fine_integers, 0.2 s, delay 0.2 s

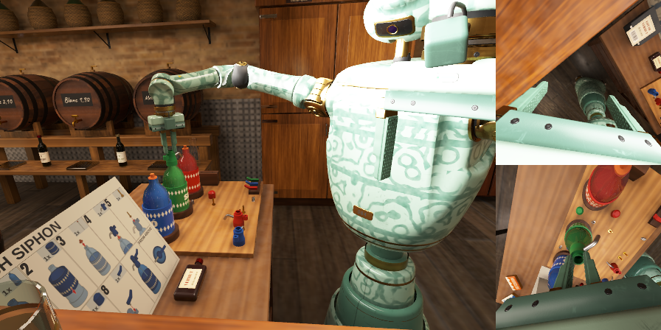R 469 -554 268, 0 -1 -100, -100 2 0, 19. L 463 283 409, 1 0 -100, 0 -100 0, 110. Base. Camera 775 401 531, -52 -79 -33, -83 56 -4
46934,-55376,26780,21953,-22416,75,1939,46314,28255,40939,-31408,5,-82,11000,0,0,0

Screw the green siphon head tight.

46864,-55440,25823,11942,-29060,43,9,46444,28165,40920,-31402,6,-64,11000,3,6,2
